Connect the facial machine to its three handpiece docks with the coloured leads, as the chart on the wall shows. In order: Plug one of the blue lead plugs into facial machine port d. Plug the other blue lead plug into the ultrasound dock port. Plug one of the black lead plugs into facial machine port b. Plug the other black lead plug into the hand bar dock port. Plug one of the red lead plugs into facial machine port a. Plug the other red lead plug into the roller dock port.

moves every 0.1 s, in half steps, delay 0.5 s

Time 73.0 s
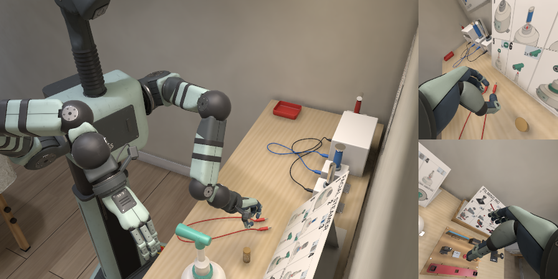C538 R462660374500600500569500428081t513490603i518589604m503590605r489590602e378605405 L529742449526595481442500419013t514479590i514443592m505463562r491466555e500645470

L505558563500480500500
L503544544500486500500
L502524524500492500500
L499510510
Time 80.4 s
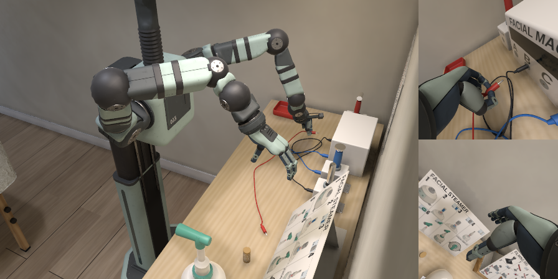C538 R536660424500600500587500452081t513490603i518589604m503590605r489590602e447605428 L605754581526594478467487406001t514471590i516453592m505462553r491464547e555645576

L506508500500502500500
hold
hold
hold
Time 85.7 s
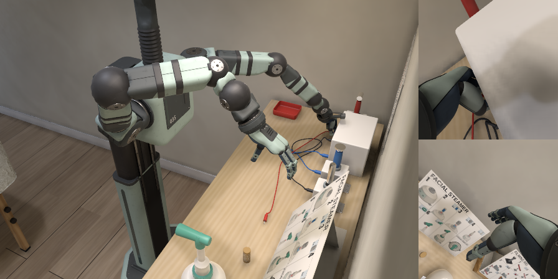C538 R536660425500600500588500452081t513490603i518589604m503590605r489590602e447605428 L631764588520594471455483412000t512470590i515453592m505462553r491464547e557668574

L490496503
L490498505
hold
L493496502
hold
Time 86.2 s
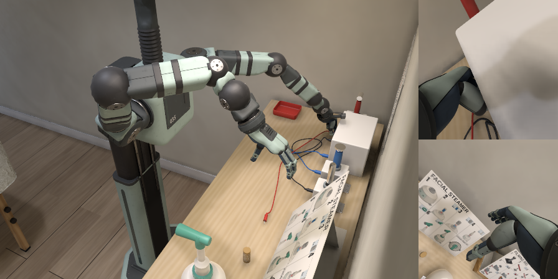C538 R536660425500600500588500452081t513490603i518589604m503590605r489590602e447605428 L631764588520594471455483412000t512470590i515453592m505462553r491464547e557668574

Lt503483490i504517486
L496494501t501494497i502507496
Lt499500500i500499500
L495494502t499501500
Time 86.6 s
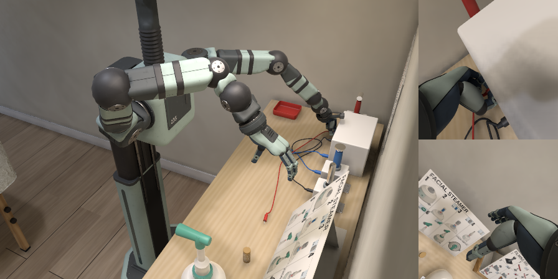C538 R536661424500600500587500451081t513490603i518589604m503590605r489590602e446605428 L631764588521593470453483413001t514471590i515453592m505462553r491464547e557666575

hold
L496496501t500501500i500499500
Lt500503500i499497500
Lt500507500i499491499m500501503r500501502
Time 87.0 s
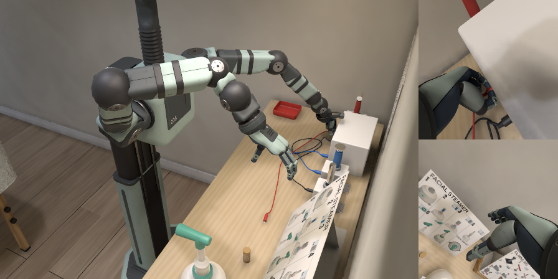C538 R536660424500600500587500452081t513490603i518589604m503590605r489590602e446605428 L631764588521593470453483413001t515471590i516453592m505462553r491464547e557666575

Lt500507500i499491499m500500505r500502505
Lt499504500i499494499m500500505r501502506
Lt500501500m500500505r500501505
L496492501t500499500m500500504r500500504
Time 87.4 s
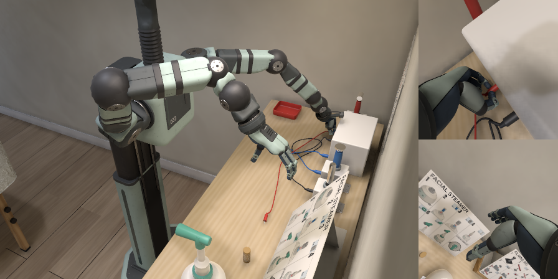C538 R536660424500600500587500452081t513490603i518589604m503590605r489590602e447605428 L630763588521593470454483413004t515473590i516451592m505462553r491464547e557666576

L485472507m500501504
L471450511501502498500
L449432499503506497500
L436428477508510496500
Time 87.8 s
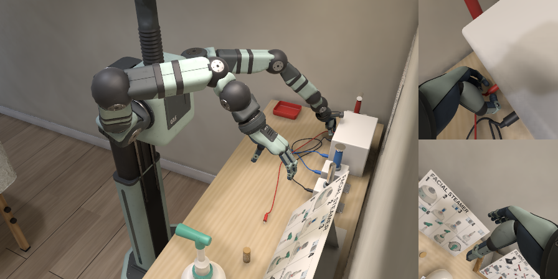C538 R536660424500600500587500452081t513490603i518589604m503590605r489590602e447605428 L630763588521593470454483413014t514479590i514443591m505463558r492466552e557666576

L430444445513518492500
L433468421517526489500
L444486425516524491500
L461494443511516493500
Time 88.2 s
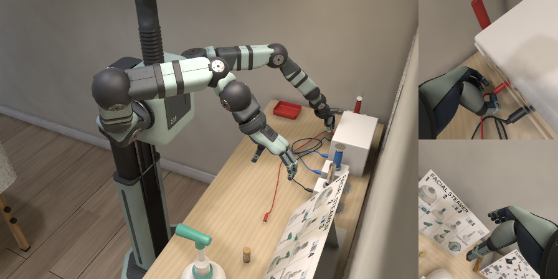C538 R536660424500600500587500452081t513490603i518589604m503590605r489590602e446605428 L627757590521593471452484414013t514479590i514442591m505464562r491466555e556653579

L477498468506510496500
L490500488
L495500496
hold
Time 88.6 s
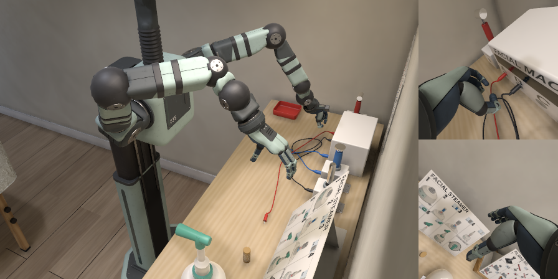C538 R536660424500600500587500452081t513490603i518589604m503590605r489590602e447605428 L613747578524594476440495420013t514478590i514442591m505464562r491466555e553640574

L498498499
hold
hold
hold
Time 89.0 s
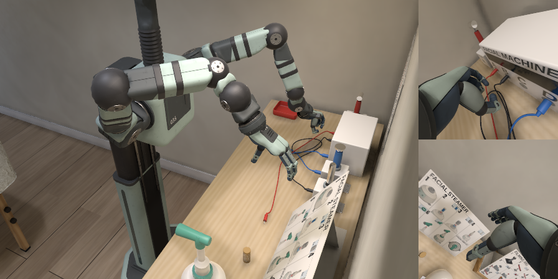C538 R536660424500600500587500452081t513490603i518589604m503590605r489590602e447605428 L609747573525595479435500424013t514478590i514442591m505464562r491466555e553639570

hold
L497498501
hold
hold
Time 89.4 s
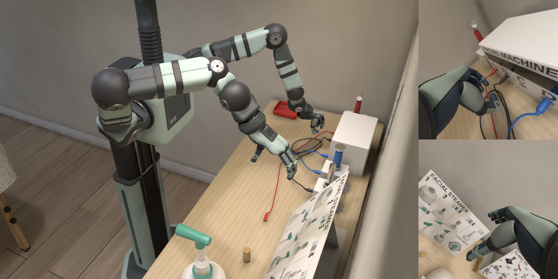C538 R536660424500600500587500452081t513490603i518589604m503590605r489590602e447605428 L609747572525595479435500424013t514478590i514442591m505464562r491466555e553639570

B500504500
B500514501
B500529502
L503504510 B500541502
B500549502
B499549503
B499543503
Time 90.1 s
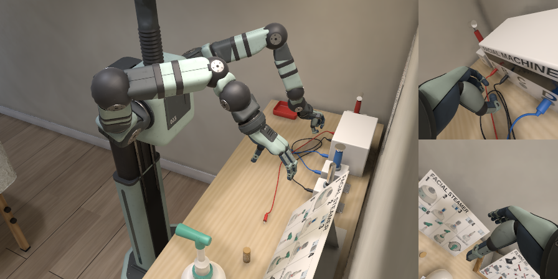C538 R536661424500600500588500452081t513490603i518589604m503590605r489590602e448605430 L609746573525595479435500424013t514478590i514442591m505464562r491466555e554639573

B500531502
B500516500
hold
hold
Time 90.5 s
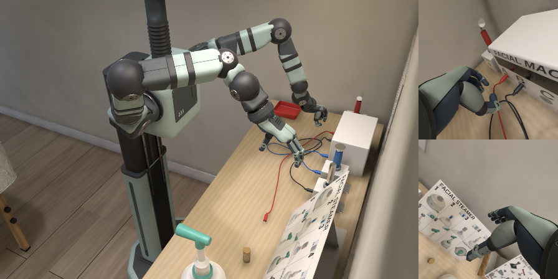C538 R546660442500600500588500452081t513490603i518589604m503590605r489590602e458605447 L618747590525595479436500423013t514478590i514442591m505464562r491466555e563639590

hold
hold
hold
hold
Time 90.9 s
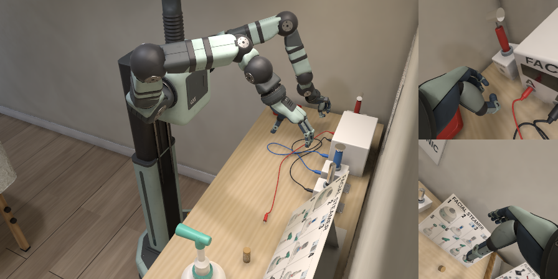C538 R552660453499600499588500452081t513490603i518589604m503590605r489590602e461606454 L623747601525594479436499423013t514478590i514442591m505464562r491466555e567639598

hold
hold
L480498472500508500500
L462500446500516500500
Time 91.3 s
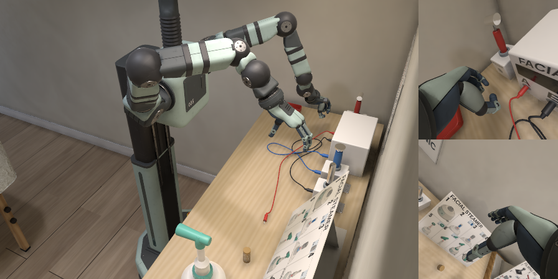C538 R551660451500600500588500452081t513490603i518589604m503590605r489590602e461605454 L622746600525595479436500423013t514478590i514442591m505464562r491466555e567639598

L447500422500524500500
L438500406500528500500
L433502397500530500500
L431504397500532500500
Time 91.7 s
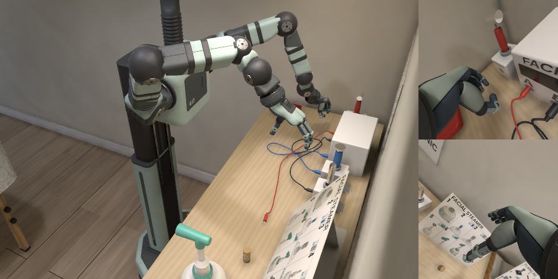C538 R551660451500600500588500452081t513490603i518589604m503590605r489590602e461605455 L622747600525595479436500423013t514478590i514442591m505464562r491466555e567639597

L433502397500532500500
L433502397500532500500
L433502397500530500500
L433502397500530500500
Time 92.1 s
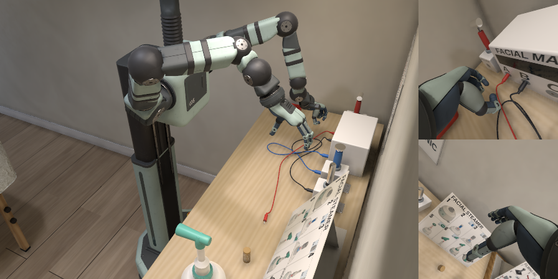C538 R551660451500600500588500452081t513490603i518589604m503590605r489590602e461605455 L611747583521595475423500436013t514478590i514442591m505464562r491466555e566636588

L433502397500530500500
L433502397498532499500
L432504399497532501500
L432504399499530502500
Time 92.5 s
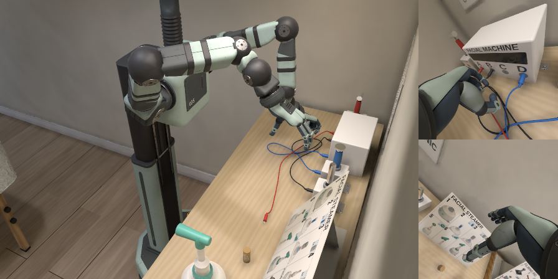C538 R551660451500600500588500452081t513490603i518589604m503590605r489590602e461605455 L596748561514595471410500456013t514478590i514442591m505464562r491466555e563637573

L432502399500530500500
L433500397500532500500
L433502397500532500500e471514458
L432504399500530500500e488526474
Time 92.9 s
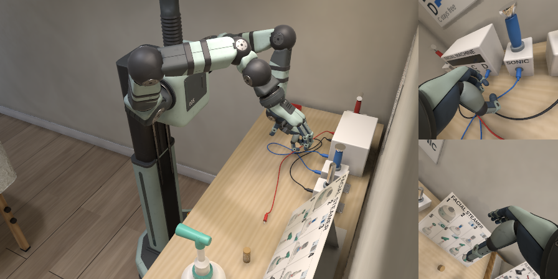C538 R551660451500600500588500452081t513490603i518589604m503590605r489590602e461605455 L582749539508595468403500478013t514478590i514442591m505464562r491466555e557639559

L433506402498532499500e499536485
L437510403498532499500e502542488
L438528406500530500500e505568487
L444544414500524500500e501582485
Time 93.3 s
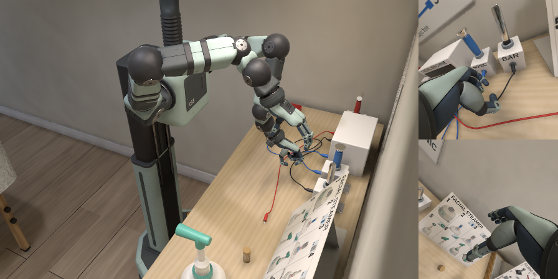C538 R551660451500600500588500452081t513490603i518589604m503590605r489590602e461605455 L568749517500595468400500500013t514478590i514442591m505464562r491466555e550641547

L458550438498518499500e500578487
L473544463498512499500e499562496
L485528482e505546504
L493512495e506526506
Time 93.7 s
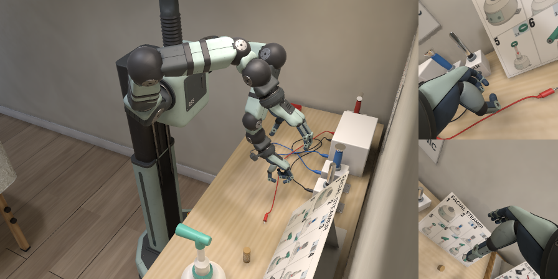C538 R551660451500600500588500452081t513490603i518589604m503590605r489590602e462605455 L553752496493595469403500523013t514478590i514442591m505464562r491466555e550651544

L499502502
hold
hold
hold
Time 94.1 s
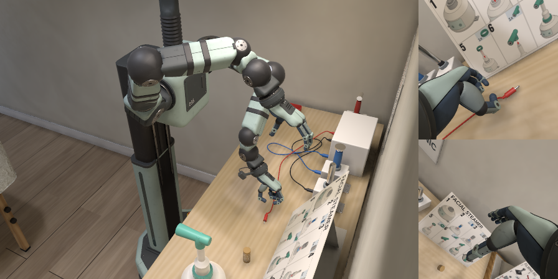C538 R551661451500600500588500452081t513490603i518589604m503590605r489590602e461605455 L545762483489595470406500535013t514478590i514442591m505464562r491466555e549665542

hold
hold
hold
hold
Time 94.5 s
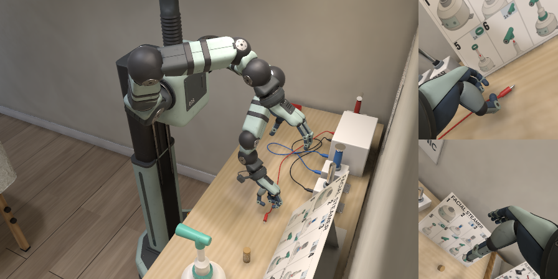C538 R551660451500600500588500452081t513490603i518589604m503590605r489590602e461605455 L545762483489595470406500535013t514478590i514442591m505464562r491466555e550666543

hold
L501500504
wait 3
L491518488499498502500e489526494
L485538476499494502500e484556492
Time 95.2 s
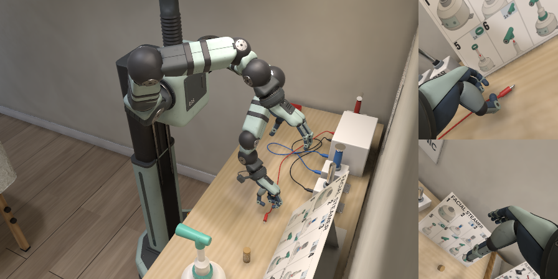C538 R551660451500600500588500452081t513490603i518589604m503590605r489590602e462605455 L545762483489595470406500534013t514478590i514442591m505464562r491466555e550666543

L486542480e485556495
L494534492e488538498
L500524500e495526502
L499514504e500520506
L501506504
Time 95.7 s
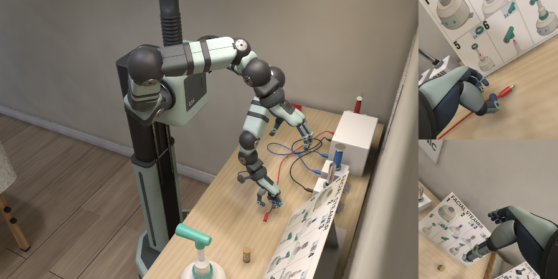C538 R551661451500600500588500452081t513490603i518589604m503590605r489590602e461605455 L544765481489595469406500533013t514478590i514442591m505464562r491466555e548671542

hold
L499500502
Li500500501
Lt500499501i500501501
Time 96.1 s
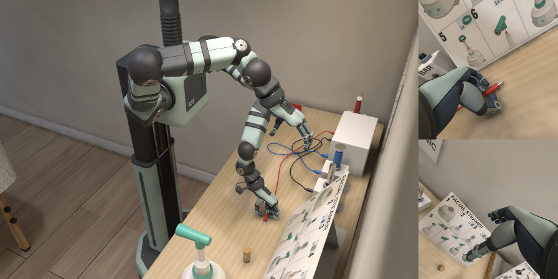C538 R551660451500600500588500452081t513490603i518589604m503590605r489590602e462605455 L543772479489595469405500532013t514478590i514442591m505464562r491466555e547677542

L499498502t500496500i500504500
L497494501t500495500i501505500
Li501505500
Li501505500
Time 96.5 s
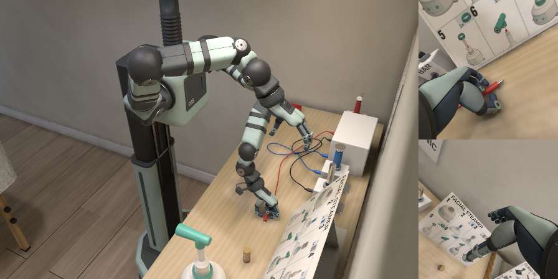C538 R551660451500600500588500452081t513490603i518589604m503590605r489590602e462605455 L543773479489594469405500532013t515478590i514442591m505464562r491466555e547678543

Li500505500
Lt500499500i500505500
Lt500498500i500505500
Lt500499500i500499500
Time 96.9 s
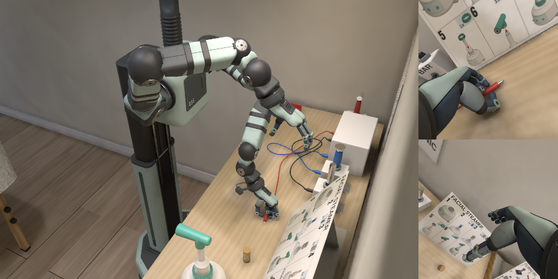C538 R551661451500600500588500452081t513490603i518589604m503590605r489590602e462605455 L543772479489594469405500532006t515474590i515447591m505464562r491466555e547677543

L499494502t501493496i502508495m500500499r500500499
L499486502t502484490i504516488m500500498r500500497
L501470503500496500500t503478485i505521483m500500497
L502454507500494500500m500500497
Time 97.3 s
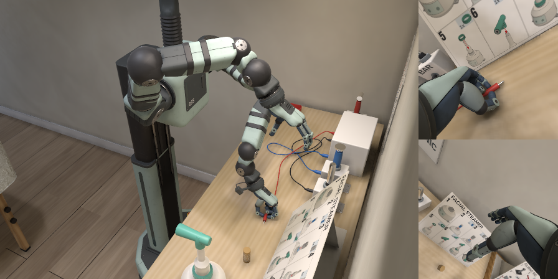C538 R551660451500600500588500452081t513490603i518589604m503590605r489590602e462605455 L543772479489594469405500532003t515473591i515452592m505464562r491466555e547677543

L514436531499488502500t503479487i505520485m500500497r500500498
L530432558499480502500t502483490i504517488m500500497r500500498
L547450583499474502500t501487493i503514492r500500498
L554476598499472504500t501486492i503515490m500500497r500500498
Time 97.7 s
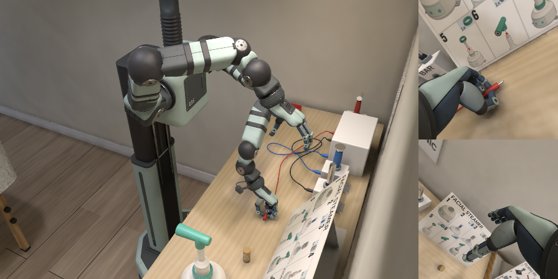C538 R551660451500600500588500452081t513490603i518589604m503590605r489590602e462605455 L543769479489594469405499531001t515472590i516453591m505464560r491466553e548676543

L558492606499470504500t502484490i504517488r500499498
L559498608499470504500i504516488m500500498r500499498
L558498606499472504500t501489494i502512492m500500498r500499498e537494579
L558496606499472502500t501490494i502511493m500499498r500499498e538496584
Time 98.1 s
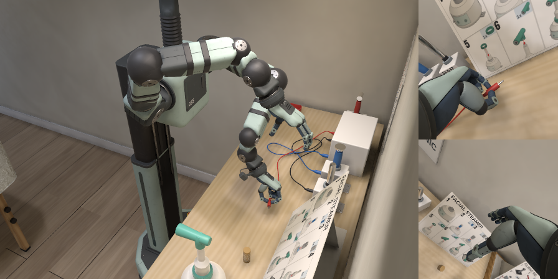C538 R551660451500600500588500452081t513490603i518589604m503590605r489590602e462605455 L549757489492594468402498519000t515471590i515453592m505464557r491466551e555668549

L558496606499470502500
L558498606499470504500m500499499r500499499
L558498606499472504500
L556496605501472504500
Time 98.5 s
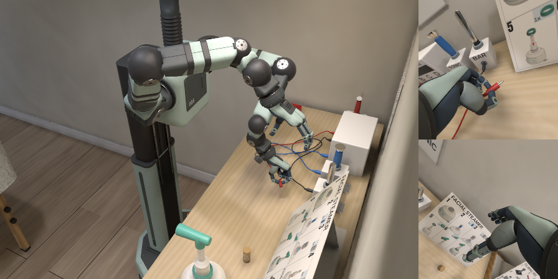C538 R551660451500600500588500452081t513490603i518589604m503590605r489590602e461605454 L562756511497594465400495497001t515471590i516453592m505464554r491465548e564666564

L556496605501472504500
L558496606499472502500e500488602
L558498606499472502500e493494604
L558496606499470504500
